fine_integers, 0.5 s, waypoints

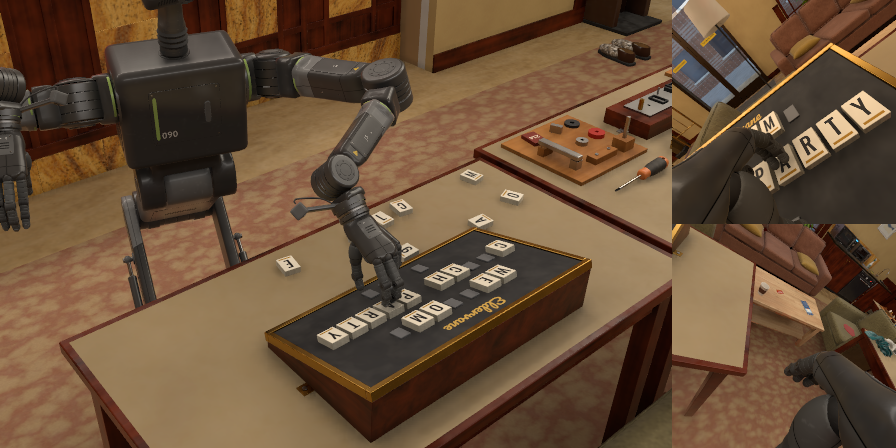R 362 -360 217, 0 0 -100, 99 -15 0, 96, tips 15 -12 123, 21 106 124, 4 106 125, -13 107 122, -28 104 102. L 675 207 84, 17 4 -98, -94 -30 -18, 64, tips 15 -6 124, 23 -85 125, 6 -85 124, -10 -41 66, -21 -39 60. Base. Camera 1721 -275 996, -78 30 -55, 36 93 0
36236,-36041,21662,-23776,-20528,35,9600,1495,-1204,12306,2111,10565,12424,395,10633,12532,-1254,10668,12163,-2814,10436,10223,67493,20710,8422,-24270,17681,-1786,6412,1486,-610,12436,2273,-8534,12481,579,-8511,12417,-999,-4050,6572,-2146,-3911,5975,0,0,0

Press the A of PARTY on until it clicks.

36679,-35969,21597,-23758,-20515,83,9600,1492,-1200,12307,2112,10562,12425,393,10631,12533,-1256,10666,12164,-2815,10434,10224,66741,20558,8612,-24546,17944,-1133,6954,1481,-623,12438,2481,-8986,12531,743,-9149,12607,-1003,-4055,6517,-2085,-3872,6001,20,-8,-8
